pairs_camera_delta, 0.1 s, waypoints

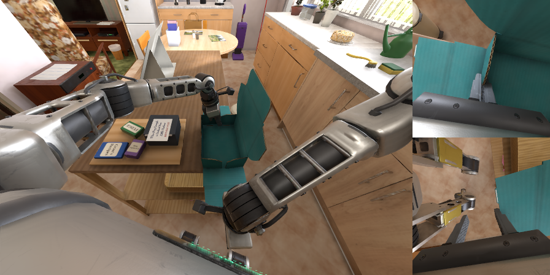R 68 252 397, 0 64 77, -3 -77 64, 58. L 62 -69 642, 33 60 73, 1 77 -64, 3. Base. Head 19 50. Camera 1307, 0 -64 -77

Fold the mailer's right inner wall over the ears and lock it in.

R: position x=+0 y=-41 z=-18 rotation rx=+8.0 ry=-0.1 rz=+0.6 grip=+2 | L: position x=-4 y=+11 z=+14 rotation rx=-0.3 ry=-0.3 rz=+0.2 grip=-2 | base forward=+0 left=+0 turn_left=+0.0 | head pan=+1.0 tilt=-0.2
